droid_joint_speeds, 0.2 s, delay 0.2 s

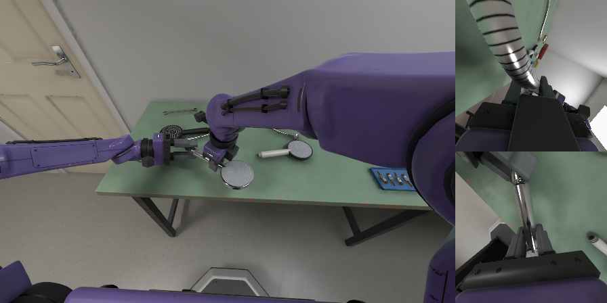R joints 161 -18 32 101 26 -51 162, 444 55 99, 11 18 -98, 86 -51 0, 24. L joints 137 57 21 114 44 -43 -11, 500 140 95, 26 -93 -26, 29 -18 94, 36. Torso joints 630. Camera 128 5 523, 65 3 -76, 5 -100 0

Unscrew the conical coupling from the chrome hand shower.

[0.01, -0.01, 0.01, 0.00, 0.00, 0.00, 0.01, 1.00, 0.44, -0.04, -0.31, 0.08, -0.32, 0.26, 0.56, 1.00, 0.000]
